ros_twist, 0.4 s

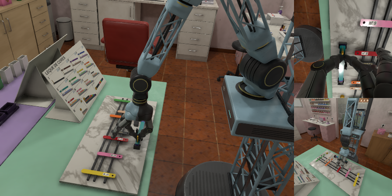R 541 185 64, 1 0 -100, 100 0 1, 0, tips 0 -10 175, 30 104 172, 0 9 178, -30 103 173. Camera 421 944 778, 10 -82 -56, -99 -15 5

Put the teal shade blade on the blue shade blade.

twist: {linear: {x: 0.001, y: 0.001, z: -0.002}, angular: {x: 0.00, y: 0.00, z: 0.00}}
gripper: {position: 0.013}
thumb: {thumb_x: 0.000, thumb_y: -0.024, thumb_z: 0.005}
index: {index_x: 0.000, index_y: 0.024, index_z: -0.021}
middle: {middle_x: 0.000, middle_y: 0.032, middle_z: 0.009}
ring: {ring_x: 0.000, ring_y: 0.034, ring_z: -0.026}
